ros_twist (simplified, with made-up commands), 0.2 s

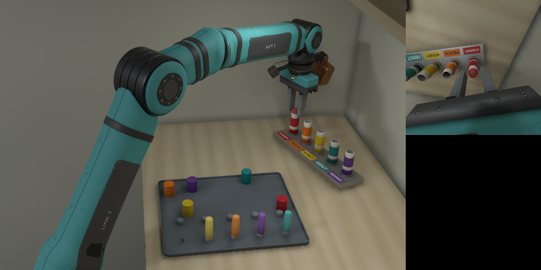R 590 707 99, 0 0 -100, -64 77 0, 31. Camera 486 -692 823, -10 86 -51, 99 12 0

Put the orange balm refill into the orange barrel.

twist: {linear: {x: 0.001, y: -0.001, z: 0.069}, angular: {x: 0.00, y: 0.00, z: 0.00}}
gripper: {position: 0.031}
